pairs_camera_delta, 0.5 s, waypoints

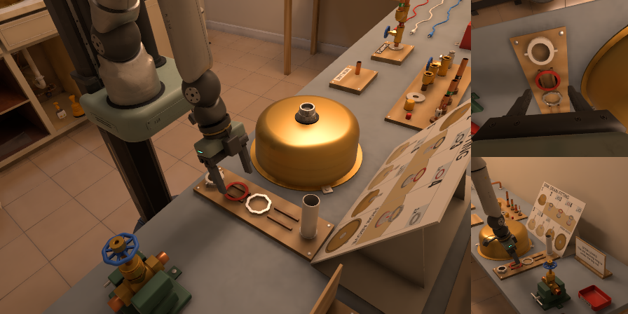R -1 48 730, 30 83 47, 70 -52 48, 74. Camera 584, -10 -74 -67

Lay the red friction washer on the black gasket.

position x=+3 y=+26 z=+19 rotation rx=+0.0 ry=+0.4 rz=+0.4
